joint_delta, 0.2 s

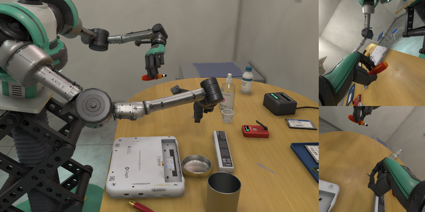R joints 60 20 -34 57 85 -82 -66, 594 -94 79, -8 22 -97, 14 97 21, 0, tips 17 39 106, 19 51 108, 7 45 63, -10 43 56, -22 42 51. L joints 43 51 -33 101 117 -78 -84, 450 127 163, 11 -45 -89, 35 86 -39, 14, tips 15 -31 124, 24 -61 125, 6 -60 125, -11 -43 56, -22 -42 51. Torso joints 220. Camera 439 -1012 574, 2 90 -43, 100 -3 0

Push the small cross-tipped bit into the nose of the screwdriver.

R471489541508547510528500t502511493i503490493r500500500l500500500 L535471480468507488592486t502484495i499510497m500505498r500500500l501500500
